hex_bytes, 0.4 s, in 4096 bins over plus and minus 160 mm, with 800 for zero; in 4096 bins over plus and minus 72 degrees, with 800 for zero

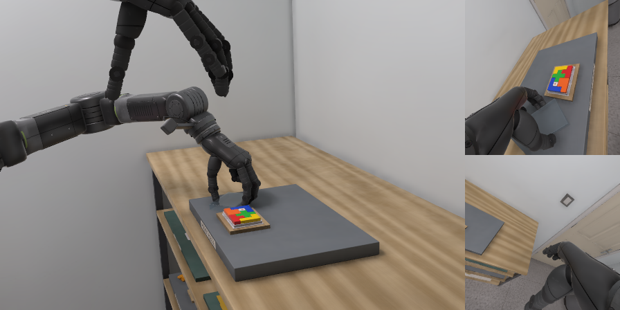R -75 61 573, 0 100 0, 100 0 4, 96, tips 15 -12 123, 21 106 124, 4 106 125, -13 107 122, -28 104 102. L -23 359 1064, 0 100 0, -88 0 47, 57, tips 15 -9 124, 24 -81 125, 6 -81 126, -10 -40 66, -21 -39 60. Camera 401, -1 24 97, 100 6 0

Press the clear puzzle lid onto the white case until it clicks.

80080080080080080000080080080080080080080080080080080080080080080080080080080080080095F80A6EF7D77F289B7F580187D7E68007F97C280A8007D2
